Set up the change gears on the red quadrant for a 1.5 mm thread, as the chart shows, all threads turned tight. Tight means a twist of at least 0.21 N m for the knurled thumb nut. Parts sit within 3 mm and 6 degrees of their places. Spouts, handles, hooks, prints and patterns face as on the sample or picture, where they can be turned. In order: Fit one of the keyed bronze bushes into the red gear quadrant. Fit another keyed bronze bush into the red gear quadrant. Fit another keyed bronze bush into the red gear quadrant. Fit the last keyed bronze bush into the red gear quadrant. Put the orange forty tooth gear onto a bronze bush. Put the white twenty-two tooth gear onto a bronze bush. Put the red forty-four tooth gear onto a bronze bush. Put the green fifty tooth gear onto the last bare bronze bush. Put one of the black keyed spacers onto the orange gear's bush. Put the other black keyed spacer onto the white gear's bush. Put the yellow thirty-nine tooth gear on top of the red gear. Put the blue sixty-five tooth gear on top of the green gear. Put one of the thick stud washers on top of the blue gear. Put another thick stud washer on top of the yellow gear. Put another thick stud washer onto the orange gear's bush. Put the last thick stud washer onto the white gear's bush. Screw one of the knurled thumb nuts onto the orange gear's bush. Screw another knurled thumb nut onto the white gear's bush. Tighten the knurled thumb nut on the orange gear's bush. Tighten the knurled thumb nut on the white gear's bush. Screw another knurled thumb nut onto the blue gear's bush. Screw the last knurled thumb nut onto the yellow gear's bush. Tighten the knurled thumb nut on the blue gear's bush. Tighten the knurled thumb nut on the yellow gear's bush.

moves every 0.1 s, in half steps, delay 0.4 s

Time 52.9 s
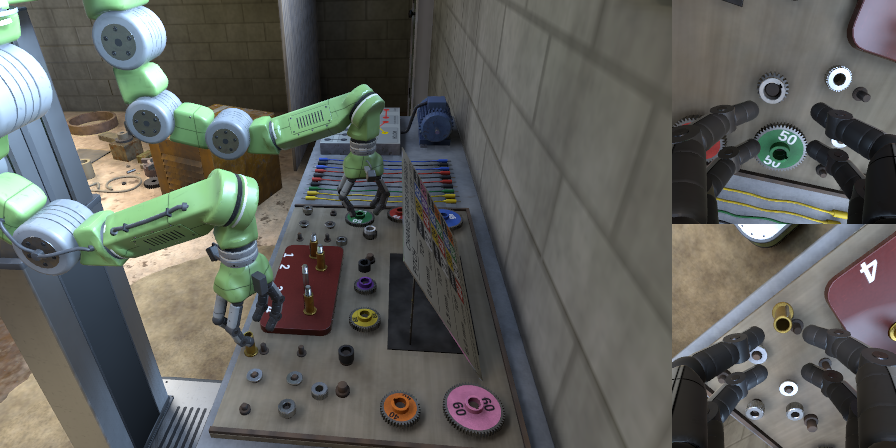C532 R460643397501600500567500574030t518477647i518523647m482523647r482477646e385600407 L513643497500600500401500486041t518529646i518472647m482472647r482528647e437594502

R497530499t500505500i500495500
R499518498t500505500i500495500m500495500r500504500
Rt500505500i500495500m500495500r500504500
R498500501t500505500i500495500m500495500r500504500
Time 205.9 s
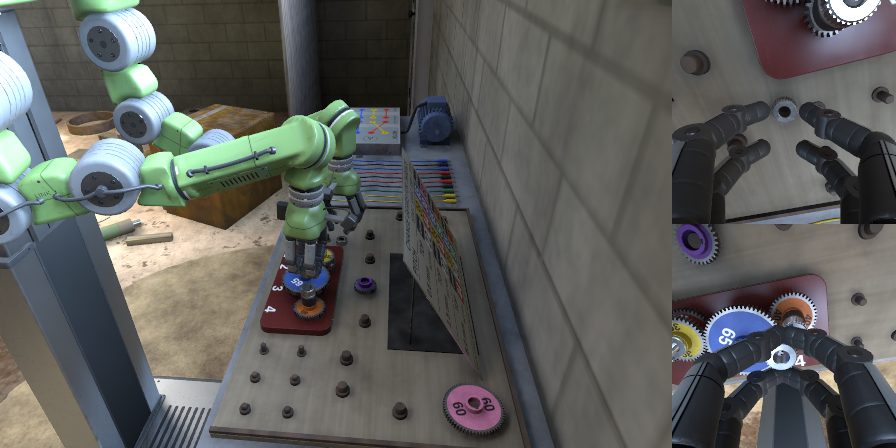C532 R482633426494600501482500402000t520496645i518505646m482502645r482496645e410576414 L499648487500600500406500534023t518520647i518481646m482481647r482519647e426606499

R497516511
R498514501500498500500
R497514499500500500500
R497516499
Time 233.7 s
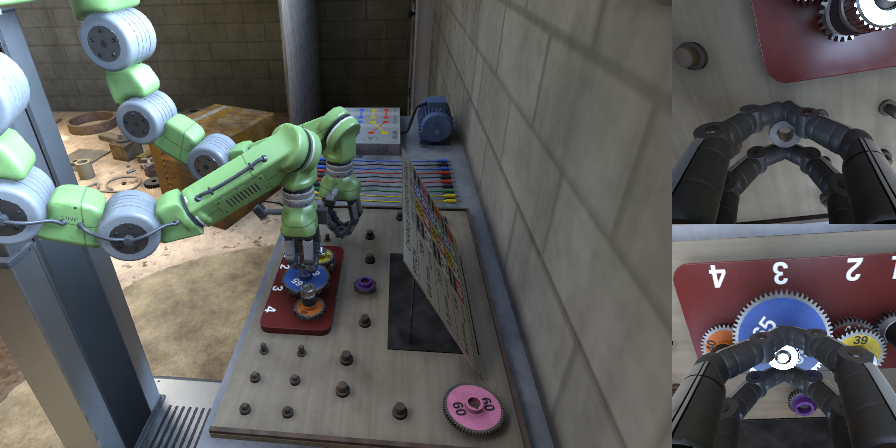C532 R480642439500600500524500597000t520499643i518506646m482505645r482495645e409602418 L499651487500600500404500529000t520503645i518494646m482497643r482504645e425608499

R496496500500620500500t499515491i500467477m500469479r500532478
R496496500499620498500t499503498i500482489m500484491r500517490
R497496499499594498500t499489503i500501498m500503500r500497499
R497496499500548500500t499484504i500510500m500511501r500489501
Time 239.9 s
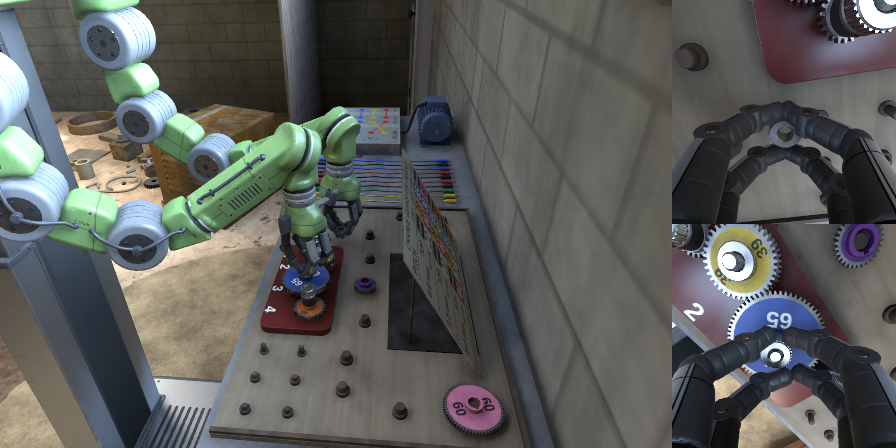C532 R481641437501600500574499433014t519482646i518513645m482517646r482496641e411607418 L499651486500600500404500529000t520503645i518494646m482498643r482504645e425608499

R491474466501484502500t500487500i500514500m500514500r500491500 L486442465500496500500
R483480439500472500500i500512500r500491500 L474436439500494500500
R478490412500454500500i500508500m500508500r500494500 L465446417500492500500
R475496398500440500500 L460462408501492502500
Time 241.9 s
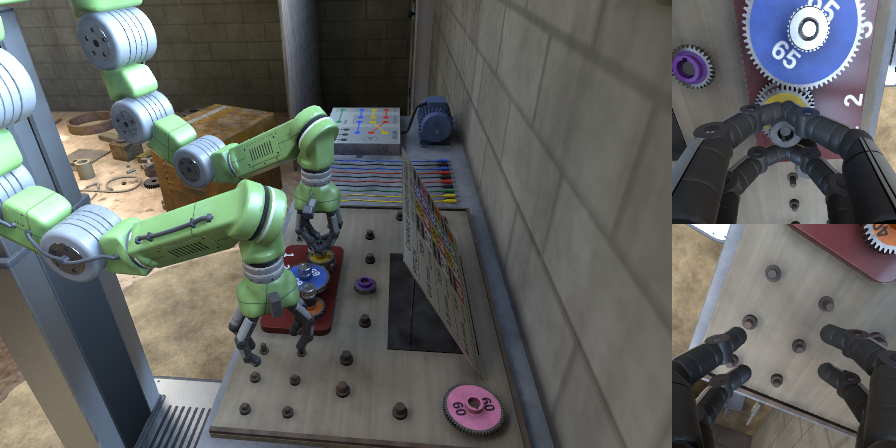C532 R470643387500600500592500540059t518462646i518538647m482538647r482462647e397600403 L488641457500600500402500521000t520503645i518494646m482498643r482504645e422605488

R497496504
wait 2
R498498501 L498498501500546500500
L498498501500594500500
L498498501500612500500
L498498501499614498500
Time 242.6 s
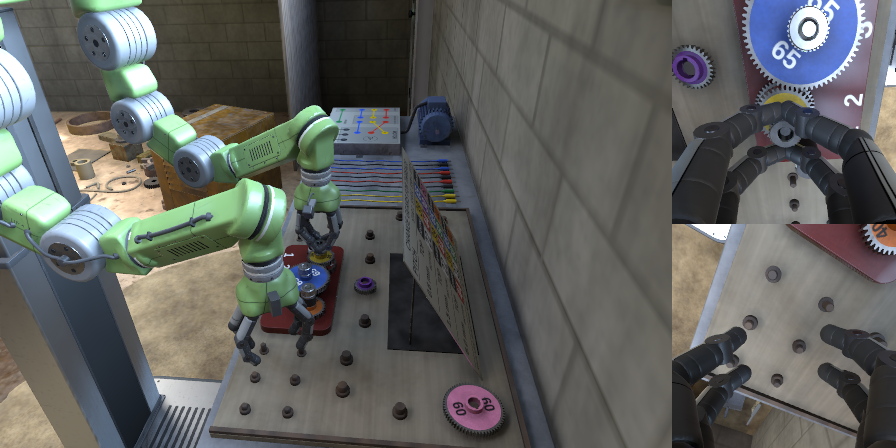C532 R470643387500600500592500539059t518462646i518538647m482538647r482462647e397600403 L488641457500600500402500521000t520503645i518494646m482498643r482504645e422605489

L499498503499614498500
L499498503502614499500
L499498503502612499500
L499498503500612500500
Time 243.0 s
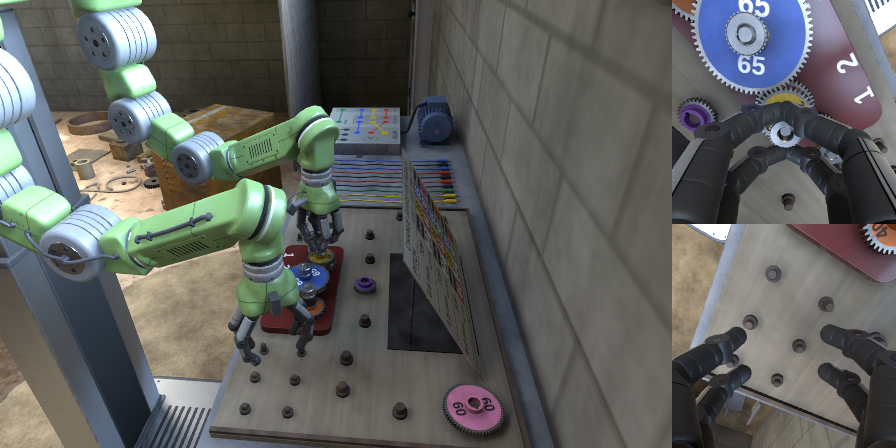C532 R470643387500600500592500539059t518462646i518538647m482538647r482462647e397600403 L488641457499600500435500576000t520502644i518494645m482498643r482505645e422603489

L499498503500614500500
L499498503499614498500
L499498503499614498500
L500498504500614500500
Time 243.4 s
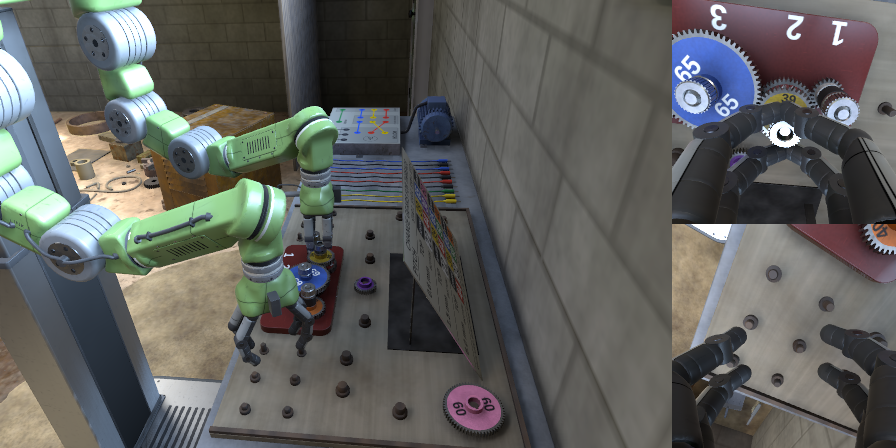C532 R470643387500600500592500539059t518462646i518538647m482538647r482462647e397600403 L487641456500600500513500599000t520502644i518493646m482498643r482505645e421599489

L501498502500614500500
L501498502500614500500
L499498503499612498500
L501498502499614498500
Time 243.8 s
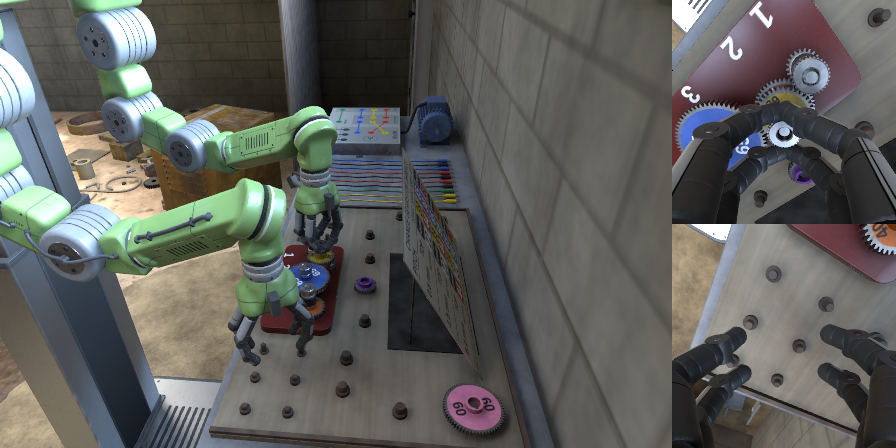C532 R470643387500600500592500539059t518462646i518538647m482538647r482462647e397600403 L487641456500600500576500565000t520501644i518493646m482498643r482504645e420596490

L501498502499614498500
L501498502499614498500i500538473
L502498504500612500500
L502498504500612500500i500539472
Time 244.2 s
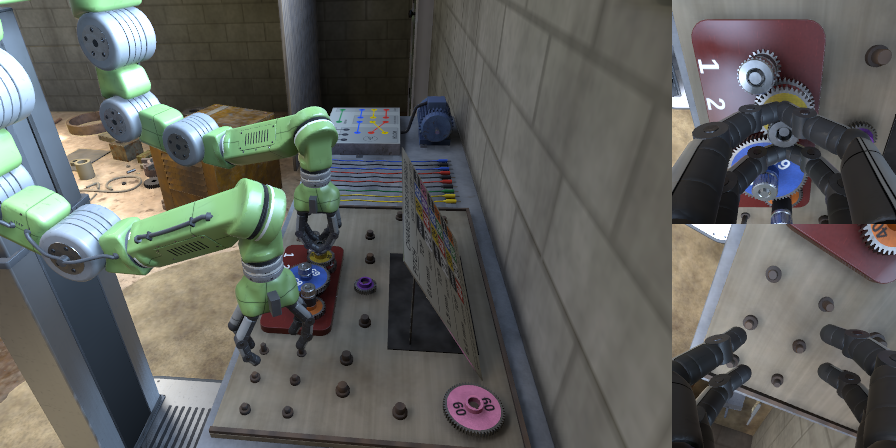C532 R470643387500600500592500539059t518462646i518538647m482538647r482462647e397600403 L487641457500600500597500476000t520500643i518493646m482498643r482504645e419592490

L501498502499614498500
L501498502499614498500t498480487r500466475
L501498502499614498500t499487492i500529481m500521486r500475483
L501498502500606500500t499503500i500509494m500503498r500495496e502492499
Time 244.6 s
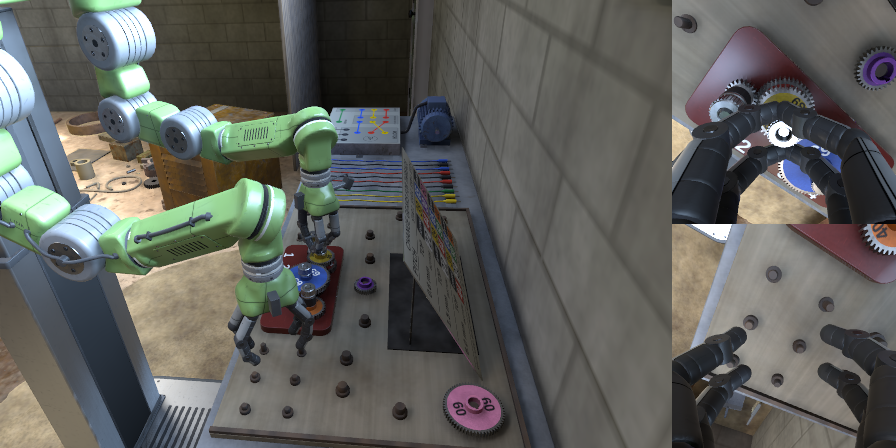C532 R470643387500600500592500539059t518462646i518538647m482538647r482462647e397600403 L487641457499600500547500412000t520500643i518492647m482498643r482504645e419588490

L503498501500566500500t499514503i500494500m500488503r500510501
L502498499500524500500t499514503i500492501m500486504r500511502
L500496500i500492501m500484504r500513503
Lt498507501r500511502
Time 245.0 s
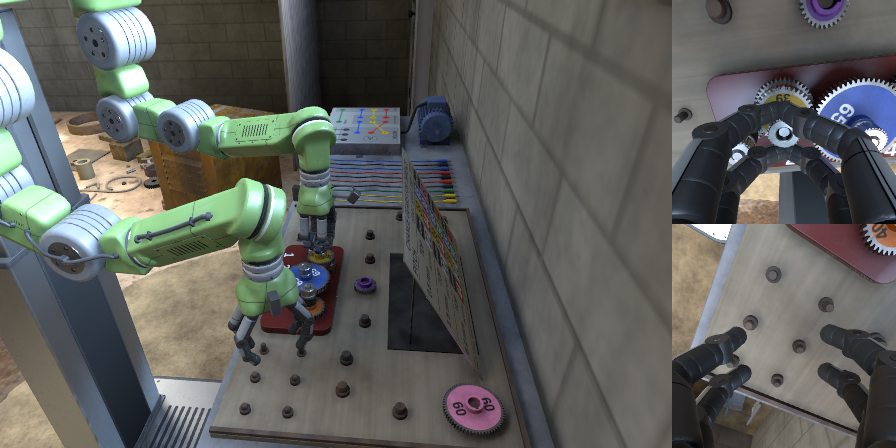C532 R470643387500600500592500539059t518462646i518538647m482538647r482462647e398600403 L487641457500600500465500406000t520501644i518492647m482498643r482505645e418585490

L499498498500490500500t499502501i500498500m500497501
L498496501500450500500t499500500m500501500r500501500
L496494502500406500500t500499500r500498500
L495496503500384500500
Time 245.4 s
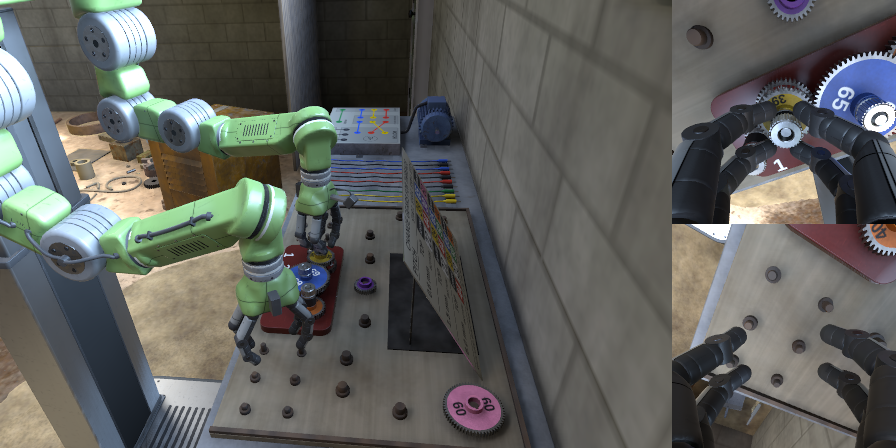C532 R470643387500600500592500539059t518462646i518538647m482538647r482462647e398600403 L488641457500600500447500415014t519515647i518485647m482485647r482515647e418584490

L496498502500380500500
L498500501500380500500
L498500501500378500500
L498498501500378500500
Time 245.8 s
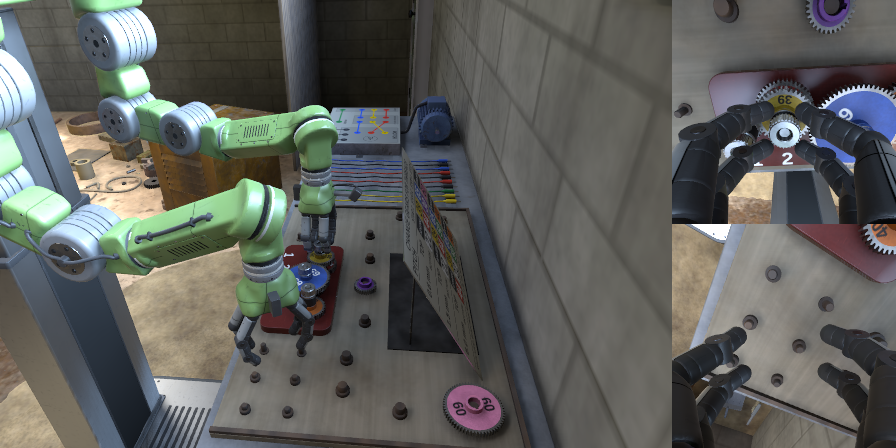C532 R470643387500600500592500539059t518462646i518538647m482538647r482462647e397600403 L488640457500600500491500400016t518516647i518484647m482484647r482517647e419586490

L498498501500380500500
L498498501500380500500
L498498501500380500500
L498500501500380500500
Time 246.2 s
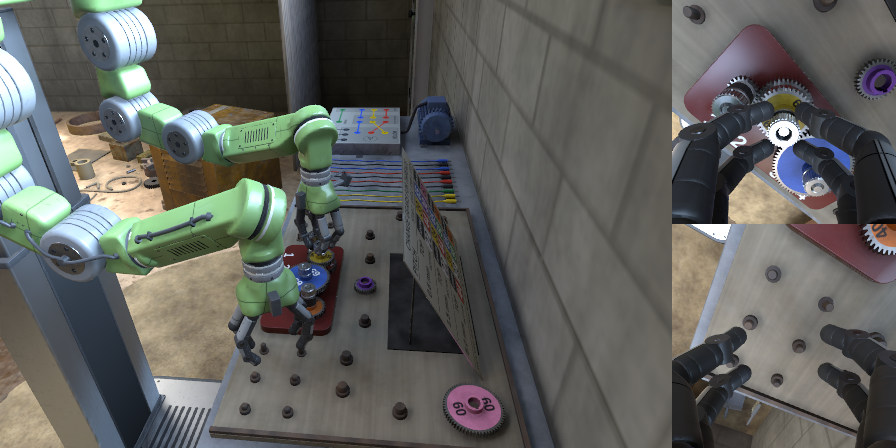C532 R470643387500600500592500539059t518462646i518538647m482538647r482462647e397600403 L488640457500600500572500431016t518516647i518484647m482484647r482516647e419591490

L498500501500380500500
L498498501500378500500
L498498501500380500500
L498498501500380500500e505510497
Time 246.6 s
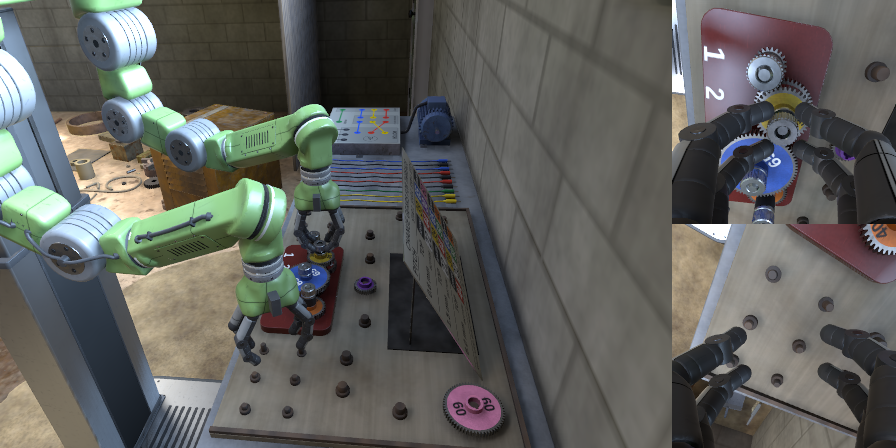C532 R470643387500600500592500539059t518462646i518538647m482538647r482462647e397600403 L488640457500600500599500513016t518516647i518484647m482484647r482516647e420595490

L498500501500380500500
L498500501498380501500e505504497
L498498501498380501500e503500501
L496500502500380500500e502498499
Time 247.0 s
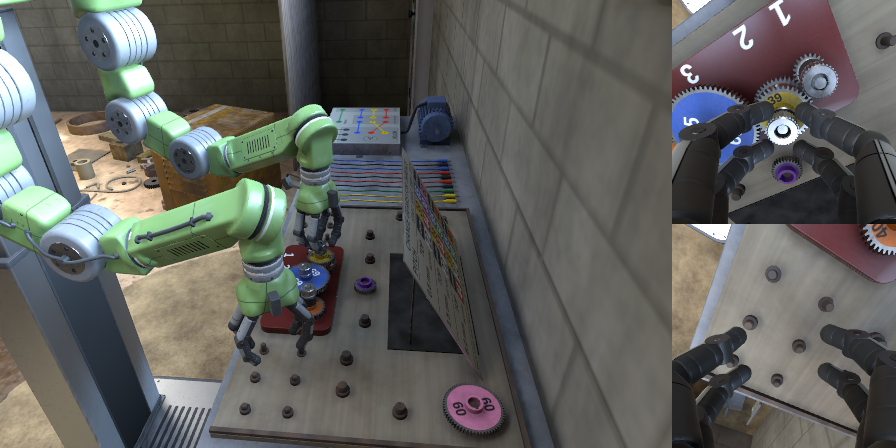C532 R470643387500600500592500539059t518462646i518538647m482538647r482462647e397600403 L488640457500600500552500585016t518516647i518484647m482484647r482516647e421600489

L496500502500380500500t500497500i500503500m500503500r500497500e503500501
L498498501500378500500t500494500i500505500m500506500r500494500e502500499
L499498503500378500500i500505500e502500499
L498500501500380500500t500494500i500506500m500506500r500494500e502500499
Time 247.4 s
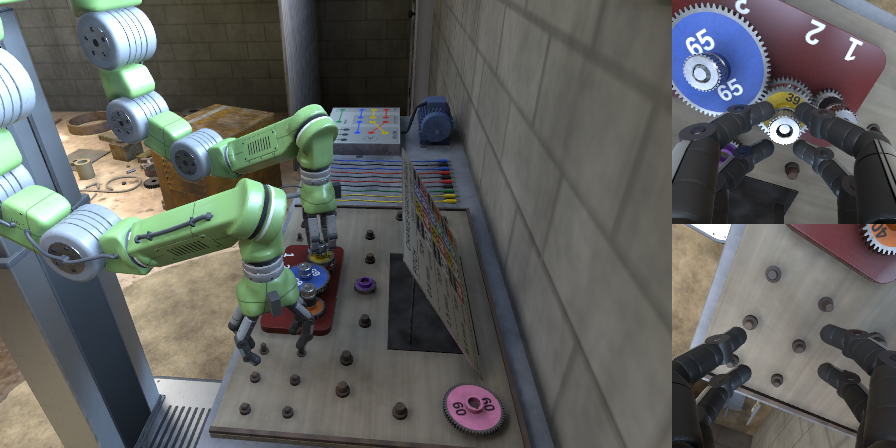C532 R470643387500600500592500539059t518462646i518538647m482538647r482462647e397600403 L488640457500600500466500594016t518516647i518484647m482484647r482516647e421601489

L498500501500396500500t500500499i500506500m500506500r500494500
L498498501500478500500i500506500m500506500r500494500
L498498501500568500500t500493498i500507497m500508497r500493497
L498498501500612500500t500482493i500521488m500521488r500479488
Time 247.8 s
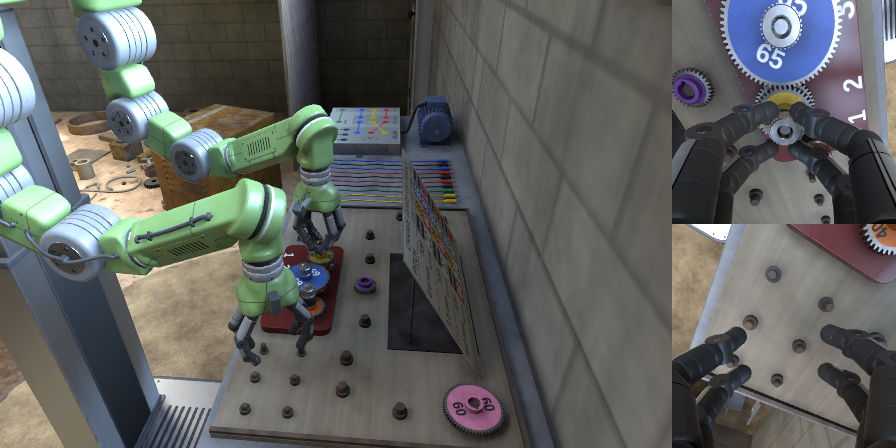C532 R470643387500600500592500539059t518462646i518538647m482538647r482462647e397600403 L488640457500600500405500532007t518512647i518488647m482489647r482511647e421601489

L496498502500620500500t500474487i500532478m500531478r500467478
L499498503497620499500t500472483i500537473m500537473r500462472
L499496503497622499500m500535474
L499496503500620500500
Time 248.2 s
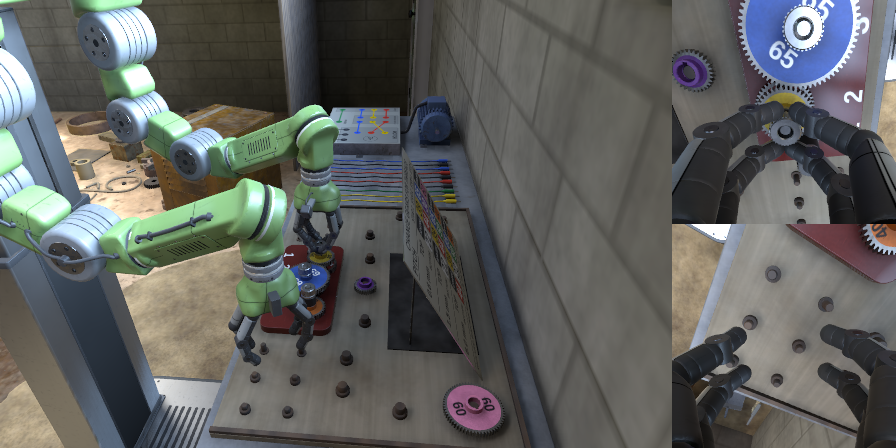C532 R471643387500600500592500539059t518462646i518538647m482538647r482462647e397600403 L488640457500600500407500536001t519509646i518492647m482494647r482508647e421600489

L499496503502620499500
L499496503499620498500
L499496503499622498500
L499496503500620500500
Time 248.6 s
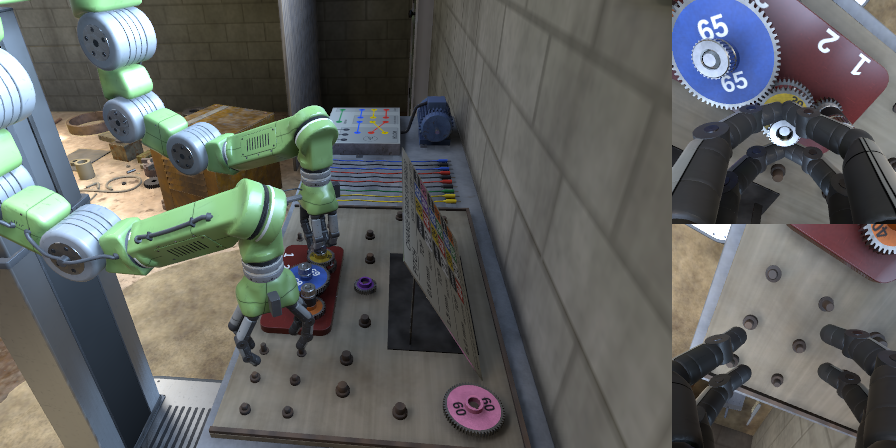C532 R470643387500600500592500539059t518462646i518538647m482538647r482462647e397600403 L487641457500600499470501595000t520503645i518494645m482496645r482506646e420597490

L499496503502620499500
L499496503499620498500
L499496503499622498500
L499496503499620498500
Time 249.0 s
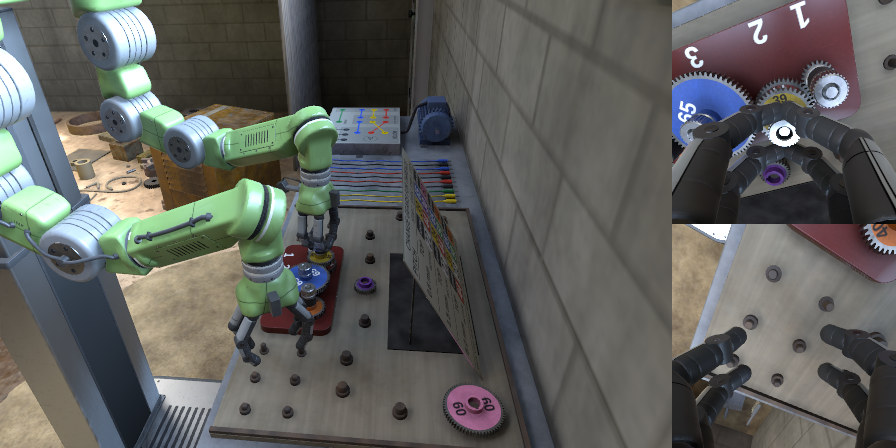C532 R470643387500600500592500539059t518462646i518538647m482538647r482462647e397600403 L487641457500600500555500583000t520503645i518494645m482496645r482506646e419594490

L501496502500620500500
L501496502500620500500
L501496502499622498500
L501496502499622498500
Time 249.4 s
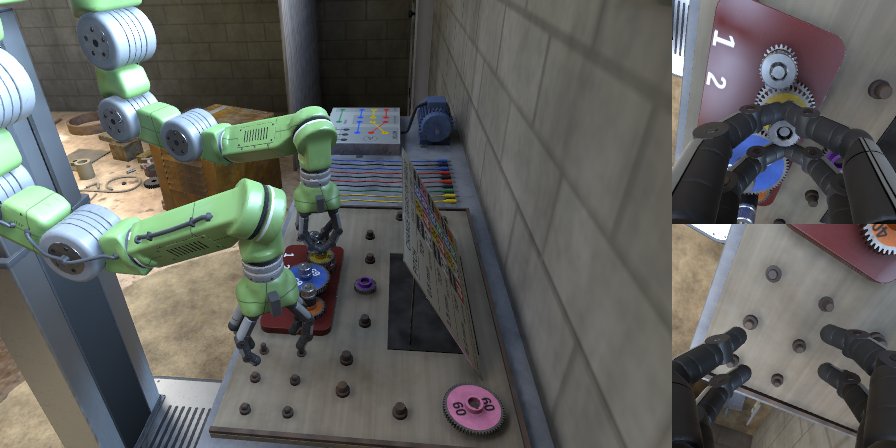C532 R470643387500600500592500539059t518462646i518538647m482538647r482462647e397600403 L487641457500600500598500520000t520503645i518494645m482496645r482506646e419590490

L501496502499620498500e500494500
L501496502499620498500
Re502498499 L501496502499620498500t498477485r500464474e502504499
L501496502500620500500t499484490i500527483m500525484r500473483
